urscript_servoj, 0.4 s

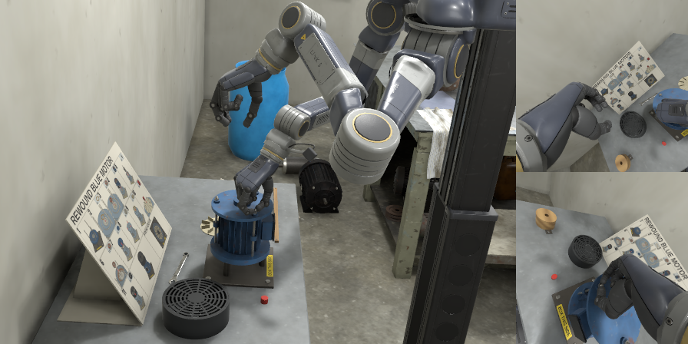R joints 33 21 -89 94 8 -60 22, 397 50 192, 0 -1 -100, 79 62 0, 0, tips 17 35 106, 18 56 109, 7 45 63, -10 43 56, -22 42 51. L joints 54 74 -70 123 55 -92 48, 443 165 472, 2 1 -100, -98 17 -2, 26, tips 15 -27 124, 24 -67 125, 7 -67 125, -10 -40 66, -21 -39 59. Torso joints 818. Base. Camera 406 1308 898, -1 -90 -43, -100 -2 5
servoj([0.5761, 0.3730, -1.5460, 1.6420, 0.1441, -1.0419, 0.3832]) # right
rq_move(255) # right
set_thumb([0.017, 0.035, 0.106]) # right
set_index([0.018, 0.056, 0.109]) # right
set_middle([0.007, 0.045, 0.063]) # right
set_ring([-0.010, 0.043, 0.056]) # right
set_little([-0.022, 0.042, 0.051]) # right
servoj([0.9391, 1.2868, -1.2227, 2.1503, 0.9667, -1.5986, 0.8388]) # left
rq_move(187) # left
set_thumb([0.015, -0.027, 0.124]) # left
set_index([0.024, -0.067, 0.125]) # left
set_middle([0.007, -0.067, 0.125]) # left
set_ring([-0.010, -0.040, 0.066]) # left
set_little([-0.021, -0.039, 0.059]) # left
set_torso([0.818])
set_base([0.000, 0.000, 0.0000])

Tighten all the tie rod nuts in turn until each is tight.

servoj([0.5775, 0.3706, -1.5481, 1.6396, 0.1430, -1.0405, 0.3828]) # right
rq_move(230) # right
set_thumb([0.017, 0.029, 0.106]) # right
set_index([0.018, 0.065, 0.108]) # right
set_middle([0.007, 0.044, 0.068]) # right
set_ring([-0.010, 0.041, 0.059]) # right
set_little([-0.021, 0.040, 0.053]) # right
rq_move(185) # left
set_base([0.000, 0.000, -0.0001])
